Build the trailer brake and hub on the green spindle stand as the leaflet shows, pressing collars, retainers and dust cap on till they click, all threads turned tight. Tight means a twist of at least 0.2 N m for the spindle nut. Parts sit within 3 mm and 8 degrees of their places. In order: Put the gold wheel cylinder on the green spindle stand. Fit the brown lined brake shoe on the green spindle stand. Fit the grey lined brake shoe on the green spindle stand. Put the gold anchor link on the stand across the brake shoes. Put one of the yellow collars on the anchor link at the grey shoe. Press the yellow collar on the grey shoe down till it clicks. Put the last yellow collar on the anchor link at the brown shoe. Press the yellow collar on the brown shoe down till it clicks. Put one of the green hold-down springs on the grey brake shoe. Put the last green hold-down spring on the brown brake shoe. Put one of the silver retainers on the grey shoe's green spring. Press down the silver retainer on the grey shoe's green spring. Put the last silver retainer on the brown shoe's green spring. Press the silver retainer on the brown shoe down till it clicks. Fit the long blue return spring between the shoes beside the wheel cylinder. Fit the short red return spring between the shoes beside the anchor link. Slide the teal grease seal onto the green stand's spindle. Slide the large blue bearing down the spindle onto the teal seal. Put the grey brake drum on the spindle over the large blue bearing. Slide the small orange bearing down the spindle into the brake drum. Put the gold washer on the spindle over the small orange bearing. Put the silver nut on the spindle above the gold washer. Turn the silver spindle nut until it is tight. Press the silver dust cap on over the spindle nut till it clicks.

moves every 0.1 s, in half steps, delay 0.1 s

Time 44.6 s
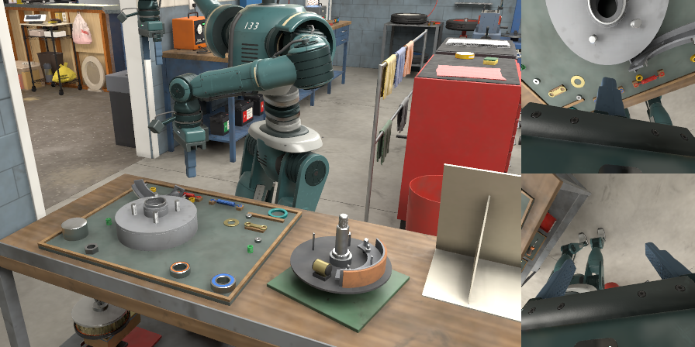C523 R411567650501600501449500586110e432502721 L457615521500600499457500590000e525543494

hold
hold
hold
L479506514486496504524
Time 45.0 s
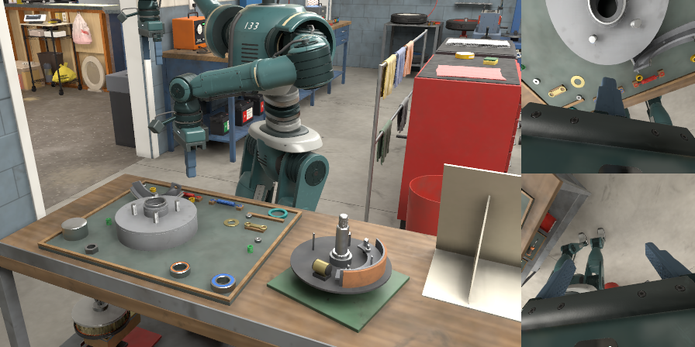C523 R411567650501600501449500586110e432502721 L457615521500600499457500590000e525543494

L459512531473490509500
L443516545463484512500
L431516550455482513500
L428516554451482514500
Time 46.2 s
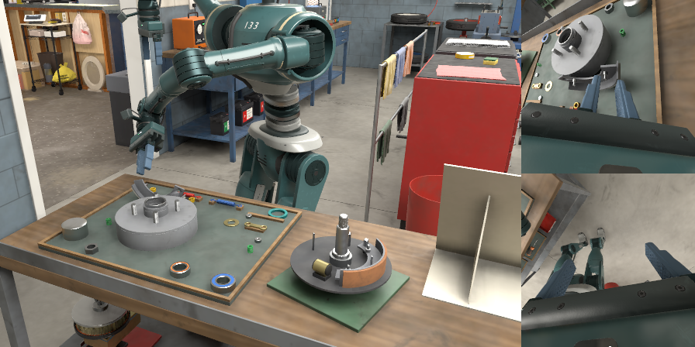C523 R411567651501600501449500586110e432502721 L418625552505554416430562536024e458554545

L486536516
L494528503
hold
hold
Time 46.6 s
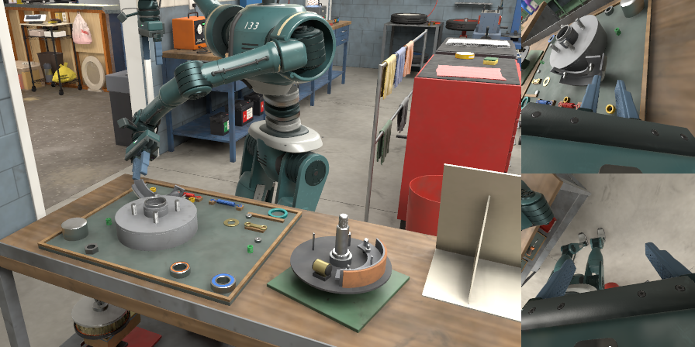C523 R411567650501600501449500586110e432502721 L415630555508548412429564529024e456564559

hold
L506500485504500514494
L513498470509498525500
L511500469509498523500
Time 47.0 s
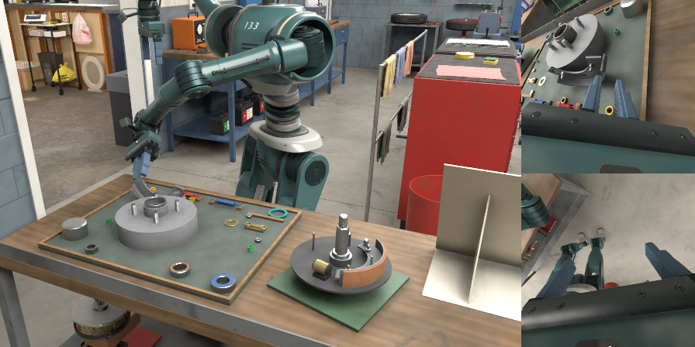C523 R411568651501600500449500586110e432502721 L416630553504550413425559530018e456563556

L507504473506498513500
L501510478
L500512480
L502512480500500500500
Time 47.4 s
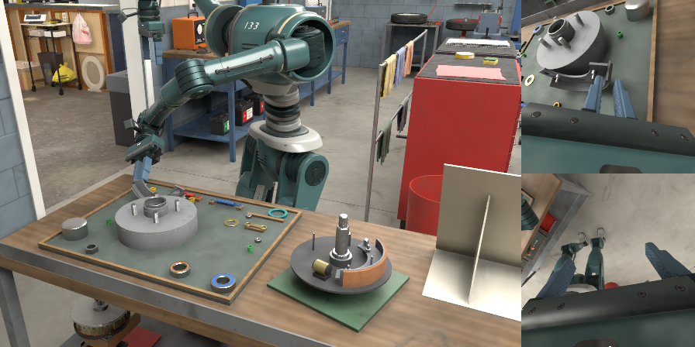C523 R411567650501600500449500586110e432502721 L417632548501553415420551531018e458561547

L500512482
L501508490
L500502496
hold
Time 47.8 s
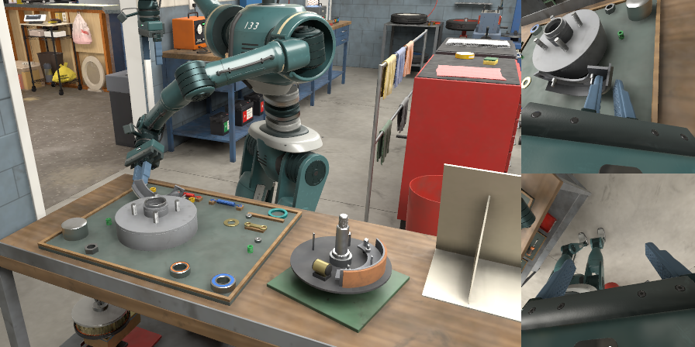C523 R411567650501600501449500586110e432502721 L417634544501553415420551531018e459561546

hold
L500500500500500500482
hold
hold
hold
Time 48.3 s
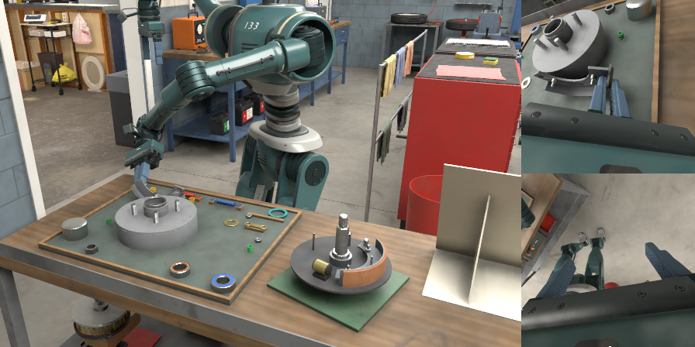C523 R411567650501600501449500586110e432502721 L417634544501553415420551531007e459561545

L500498502
L503484508
L505468511
L499464506506494503500
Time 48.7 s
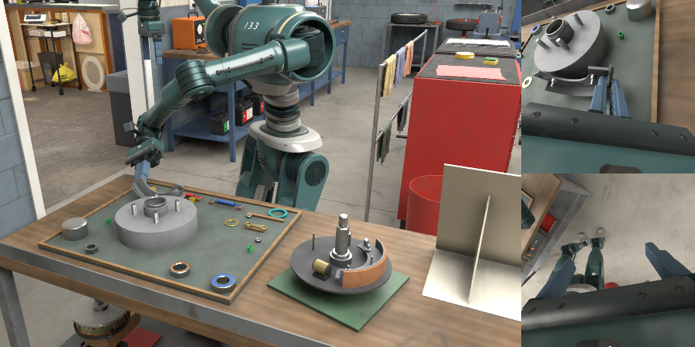C523 R411567650501600501449500586110e432502721 L418632546500554416420550532007e459561545

L492470499515490504500
L485476490523486505500
L480484484527482509500
L478484482527480509500
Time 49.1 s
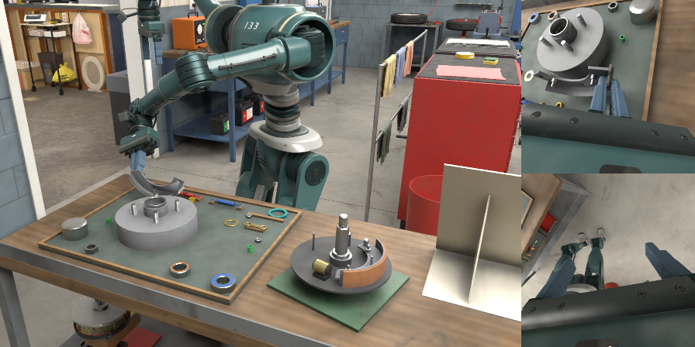C523 R411567650501600501449500586110e432502721 L415626545505565424415542531007e460556540

L480484484527480507500
L480486484527482509500
L482490482525482509500
L484490482527482509500
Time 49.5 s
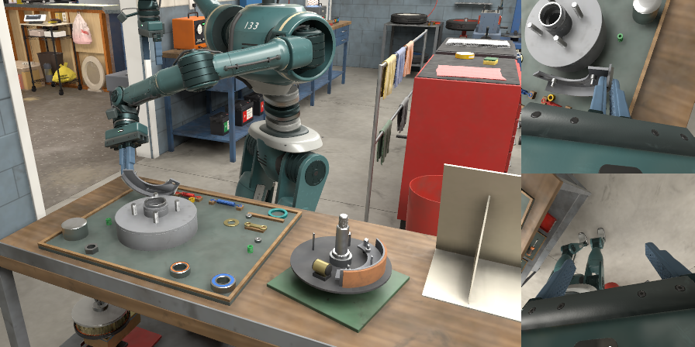C523 R411567650501600501449500586110e432502721 L411623541510580441408530525007e463553534

L484492482527482509500
L484492482527480509500
L484494482527480509500
L484496482529482509500
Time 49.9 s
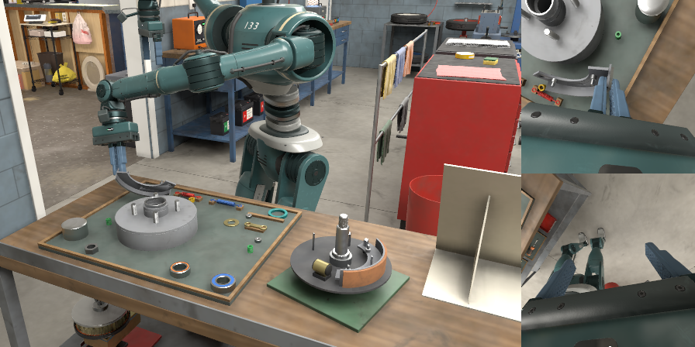C523 R411567650501600500449500586110e432502721 L407621537511592461403518516007e467553528

L486498483529482509500
L488500485527482509500
L488500483527480509500
L490502483529480509500
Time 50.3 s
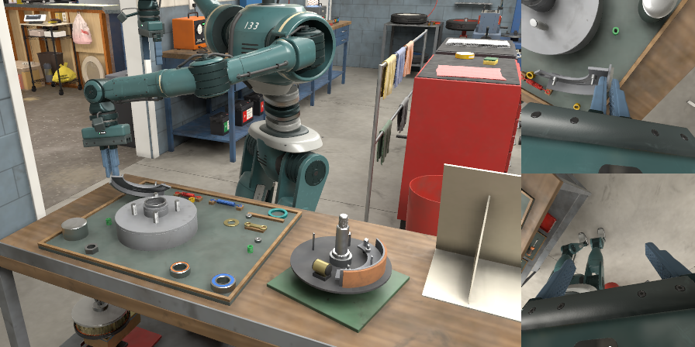C523 R411567650501600501449500586110e432502721 L404621533508598484400509505006e470554523

L490504483529482509500
L492506485527482509500
L494508487527482509500
L496510486527482509500
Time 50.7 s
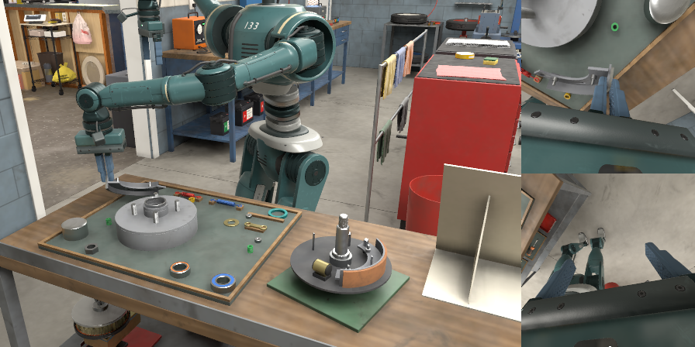C523 R411567650501600501449500586110e432502721 L402622530501600506400502491006e474558519

L496510486529480509500
L497512488529480509500
L501514490529482509500
L505518491529482509500
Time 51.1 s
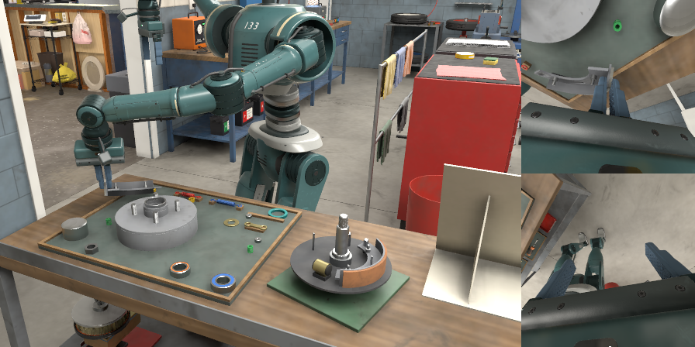C523 R411567650501600501449500586110e432502721 L401625527492596528403498476006e479562515

L509522489529480509500
L511524491529480511500
L511524493527482511500
L511522493525484507500
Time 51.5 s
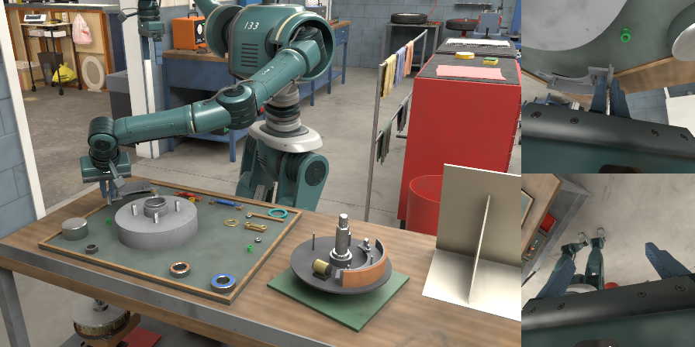C523 R411567650501600501449500586110e432502721 L402630525479586546408498462006e486569512

L509518493521486506500
L506510497513492505500
hold
L500498500502500500500
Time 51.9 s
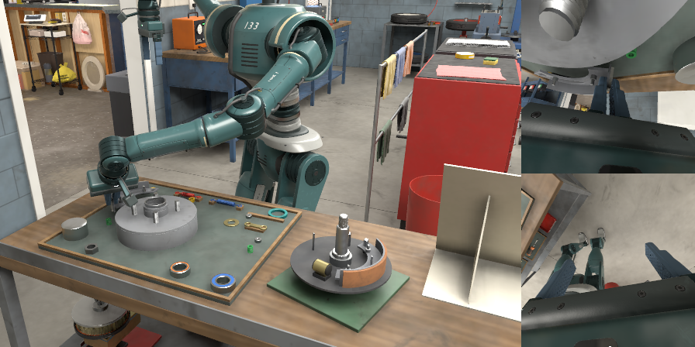C523 R411567650501600501449500586110e432502721 L404633524471579554411499454006e491575511

hold
hold
L500508500
L500516500
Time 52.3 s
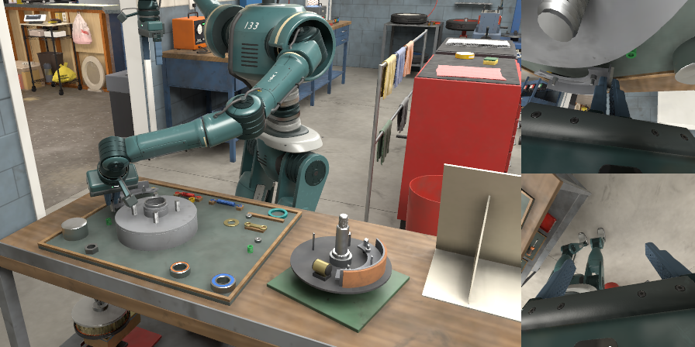C523 R411567650501600501449500586110e432502721 L404634524472579554411500454006e491575511

L502518502
L500514502
hold
hold
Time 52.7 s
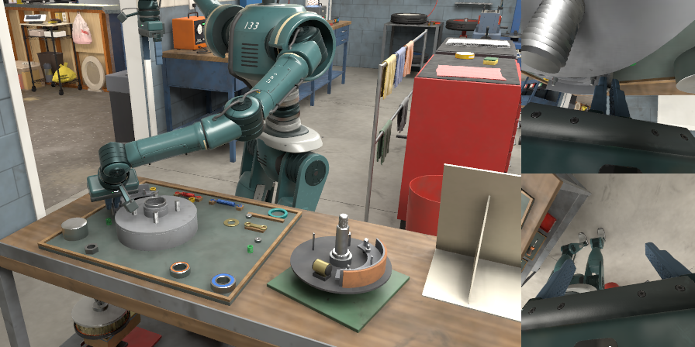C523 R411567650501600501449500586110e432502721 L404637524472578555411500454006e490576512

hold
L502506500496500500511
hold
hold
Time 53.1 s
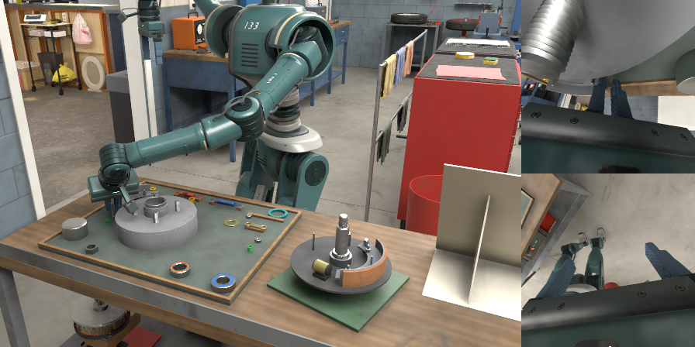C523 R411567650501600501449500586110e432502721 L404637524472579555411500454015e490576512

hold
L502488496
L505468489
L505458493496504498503
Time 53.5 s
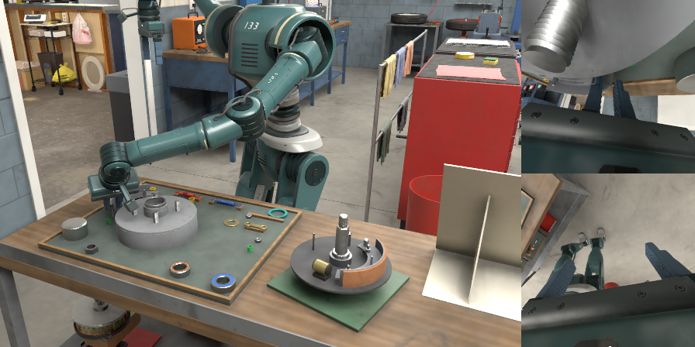C523 R411567650501600501449500586110e432502721 L404635523472579554411500454017e491576512

L502464504489512495500
L498476516477522491500
L495488529464534488500
L496496533456540487500
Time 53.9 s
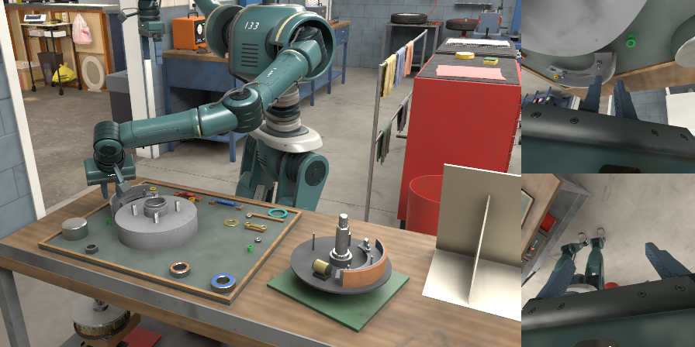C523 R411567650501600501449500586110e432502721 L405629525482587546406499466020e489570510

L494498533454542489500
L491498531455542493500
L491496529455540497500
L493500523462534498500
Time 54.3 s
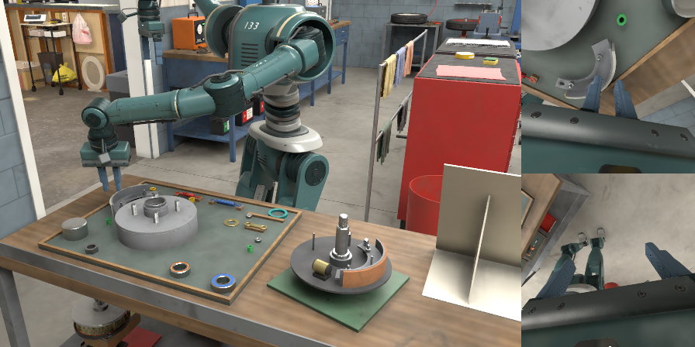C523 R411567650501600501449500586110e432502721 L403628532498599516400499498020e479564516

L494512515474522499500
L495514509486512500500
L498508504
hold
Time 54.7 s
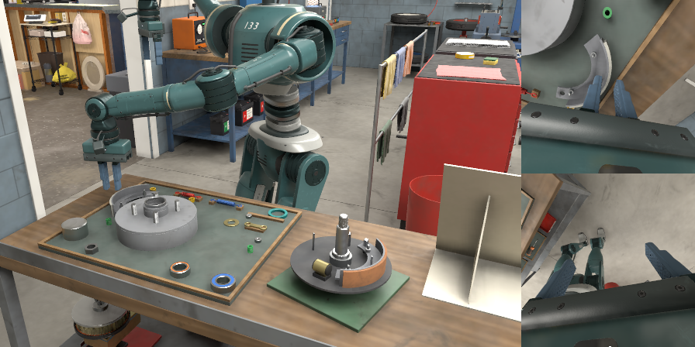C523 R411567650501600501449500586110e432502721 L402630535500600499401500513020e475561520

hold
L502522500502500500500
L502544500
L502544500
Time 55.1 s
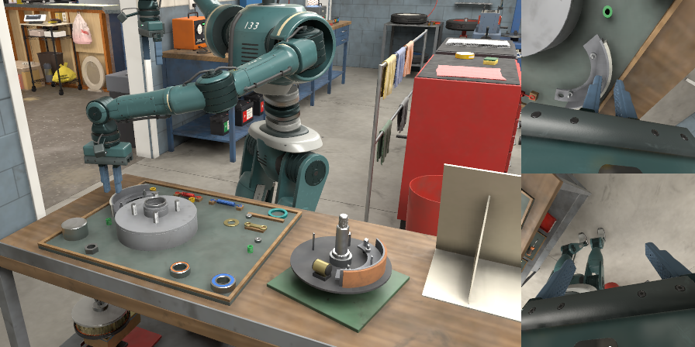C523 R411567650501600501449500586110e432502721 L402634535500600500401500513020e475562520

L500530502
L500514502
L500504500
hold
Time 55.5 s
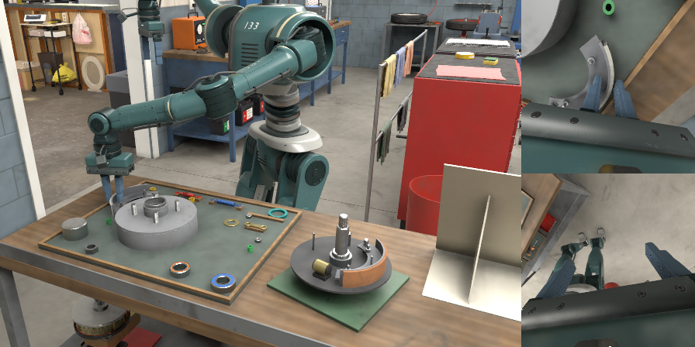C523 R411567650501600501449500586110e432502721 L402639535500600500401500513020e474566522

hold
L500500500500500500480
hold
hold
hold
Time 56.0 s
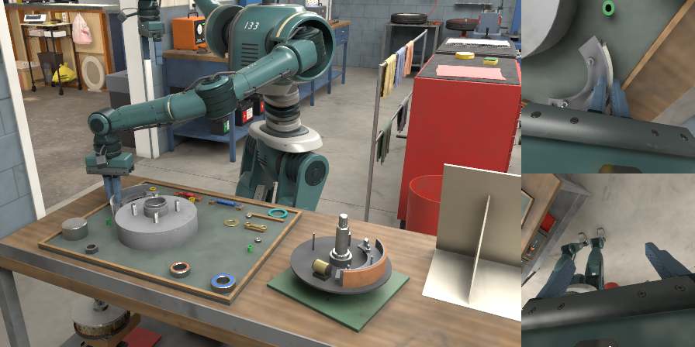C523 R411567650501600501449500586110e432502721 L402639535500600500401500513008e474566522

hold
hold
L500492500
L500476500
L498464500
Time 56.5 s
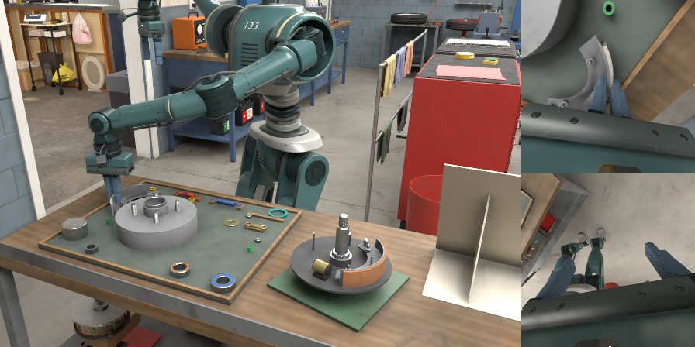C523 R411567650501600501449500586110e432502721 L403638535500600500401500513007e474566521

L498464500
L500472500
hold
L500496500
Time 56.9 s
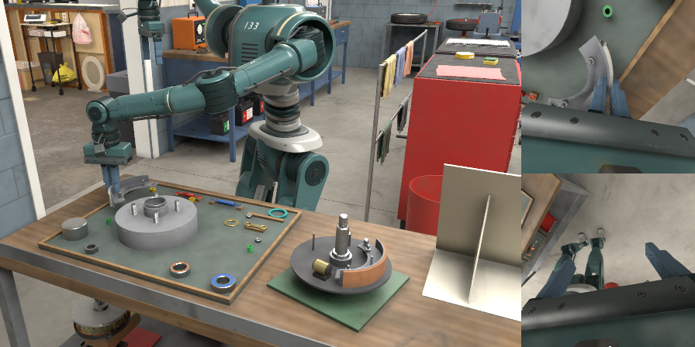C523 R411567650501600501449500586110e432502721 L402632535500600500401500513007e475562520

hold
hold
L502472500
L506444497
L515432490
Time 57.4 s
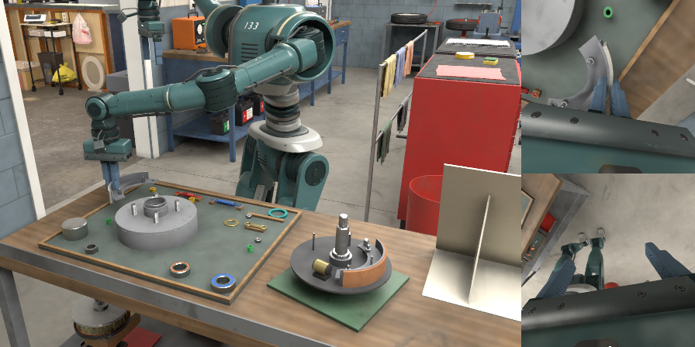C523 R411567650501600501449500586110e432502721 L402628535500600500401500513007e475561519

L526436485502502498500
L541448475502504498500
L552464466500504500500
L560480461500504500500
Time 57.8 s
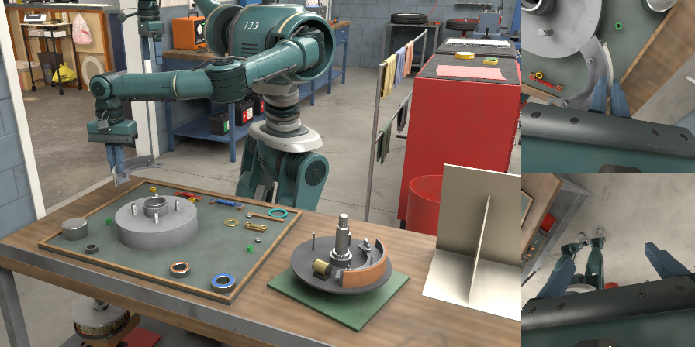C523 R411568650501600500449500586110e432502721 L410615531500600500401500515007e481555512

L564492461502504498500
L564498461502506498500
L564498461500506500500
L564498461500504500500
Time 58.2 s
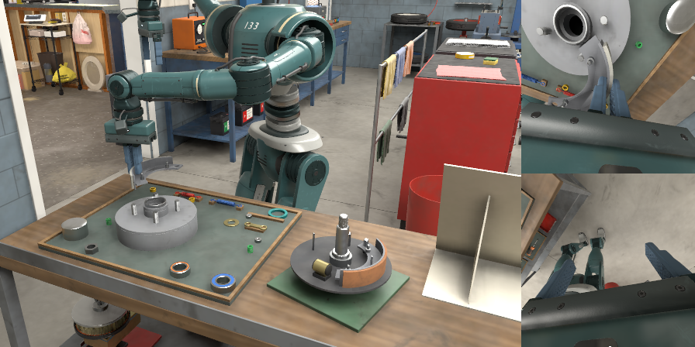C523 R411567650501600500449500586110e432502721 L423614522500600500402500519007e494553503

L564498461500504498500
L564498461500504498500
L564498461500504500500
L564496459500504500500
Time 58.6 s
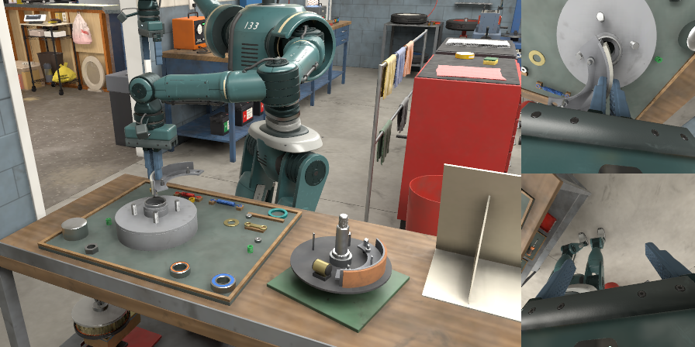C523 R411567650501600500449500586110e432502721 L438613513500600500402500522007e509553497

L564496459500504500500
L564498461502504498500
L564498461502504498500
L564498461500504500500
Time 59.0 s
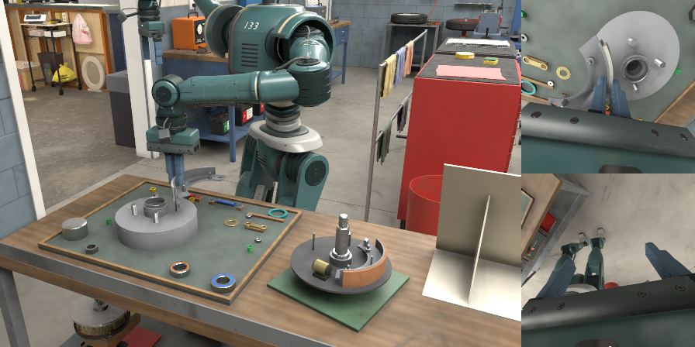C523 R411567650501600500449500586110e432502721 L452613504500600500403500525007e525552494

L564498461500504500500
L564498461500504498500
L564496461500504498500
L564496461500504500500
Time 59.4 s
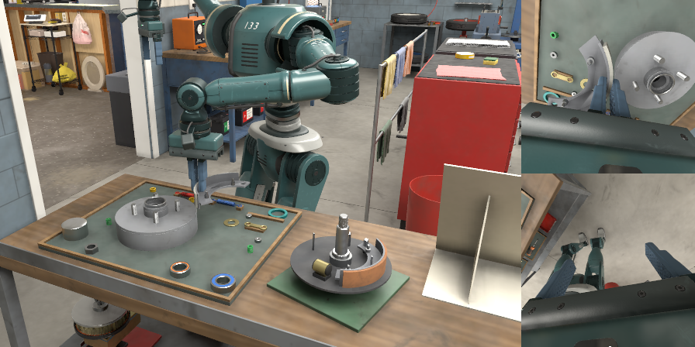C523 R411567650501600501449500586110e432502721 L466613495500600500404500528007e539550494

L564496461500506500500
L564498459
L564498459500504498500
L564498461500504498500
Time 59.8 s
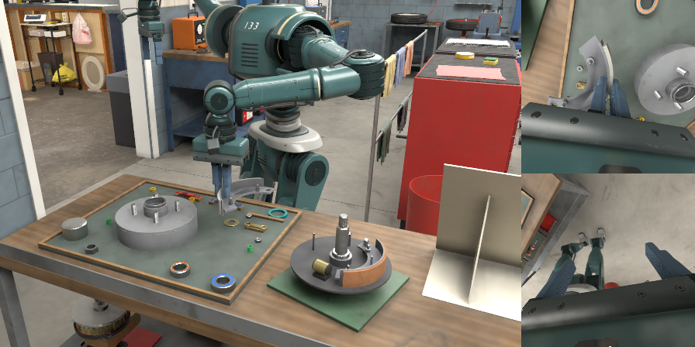C523 R411567650501600501449500586110e432502721 L480612486500600500405500531007e553549497

L564498461500504500500
L564496461500504500500
L564496461500504500500
L564498459500504498500
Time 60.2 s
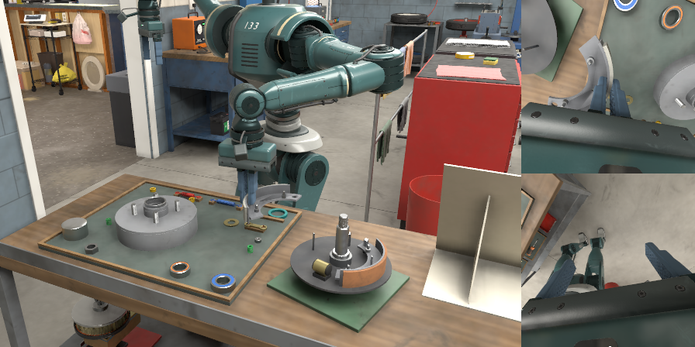C523 R411567650501600501449500586110e432502721 L494612477500600500406500535007e564547501

L564498461500504498500
L564496461500504500500
L564496461500504500500e530498517
L564500461500504498500e526500515
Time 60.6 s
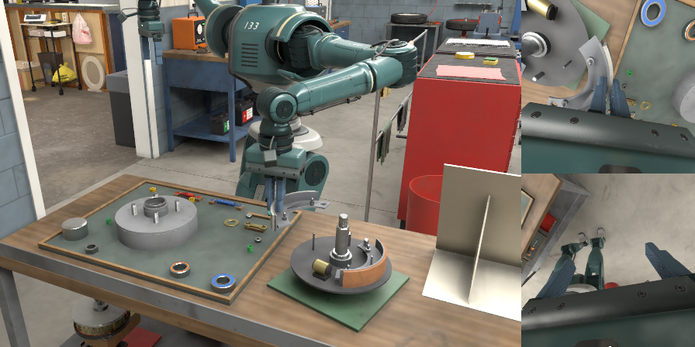C523 R411567650501600501449500586110e432502721 L508612468500600500407500538007e571545506

L558508463500504498500e519498512
L541524475500504500500e511498505
L521536488e502502502
L507524495
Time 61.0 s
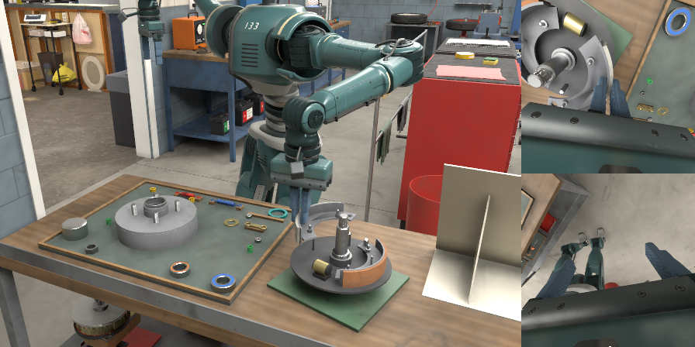C523 R411567650501600501449500586110e432502721 L519616461500600500409500541007e576544508

hold
hold
hold
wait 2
L498508502500498500500
